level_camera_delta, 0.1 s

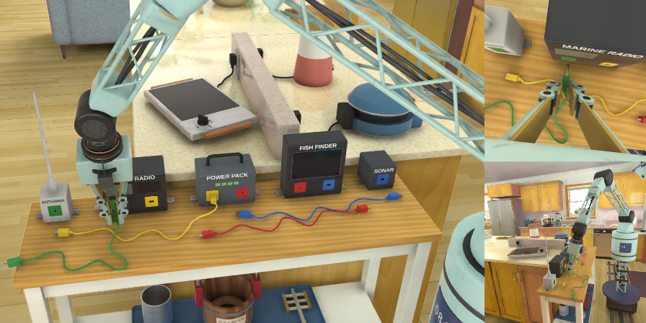R -316 859 1125, -4 97 25, 99 0 17, 14. Base. Camera 916, 1 53 85, 100 -1 0

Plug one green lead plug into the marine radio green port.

R500500500500500500486 B500500500
